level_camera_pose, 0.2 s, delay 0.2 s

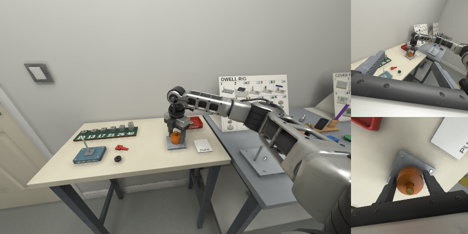R 5 367 431, 0 100 0, 76 0 -65, 62. L -413 44 140, 74 19 65, 66 1 -75, 110. Base. Head -27 31. Camera 399, 0 51 86, 100 0 0
R501592358500600500576500435062 L397511285574519565566501425110 B500500500 E500500

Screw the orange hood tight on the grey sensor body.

R501592358500600500598500519062
